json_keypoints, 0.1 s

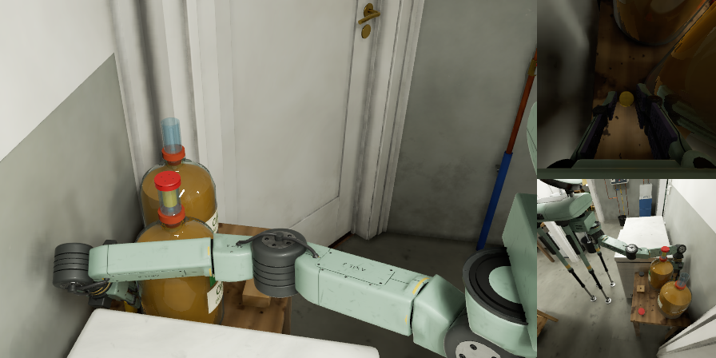R 889 -232 54, -7 -53 -85, -100 0 8, 30. Base. Camera 457 538 945, 13 -81 -57, -99 -16 0
{"arm": {"points": [897.2, -168.4, 156.0, 914.4, -231.7, 52.5, 864.2, -231.5, 56.3]}, "base": [0.0, 0.0, 0.000]}

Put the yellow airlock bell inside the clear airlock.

{"arm": {"points": [896.3, -168.8, 155.7, 898.6, -232.0, 53.2, 878.7, -231.9, 54.7]}, "base": [-0.1, -0.2, 0.000]}
